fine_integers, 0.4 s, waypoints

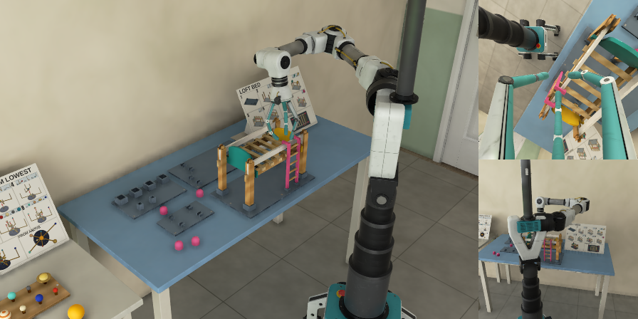R 380 -175 270, -14 8 -99, 87 -46 -16, 46, tips 0 -30 199, 26 15 199, -25 14 199. Base. Camera 92 1671 1296, 21 -83 -52, -97 -25 0
37997,-17485,26968,-25706,-15474,1238,4636,0,-2957,19938,2620,1535,19945,-2498,1435,19911,0,0,0

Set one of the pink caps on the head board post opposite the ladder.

39019,-16254,26759,-25707,-15457,1154,4538,0,-2957,20038,2520,1435,19945,-2598,1435,19911,9,-10,2
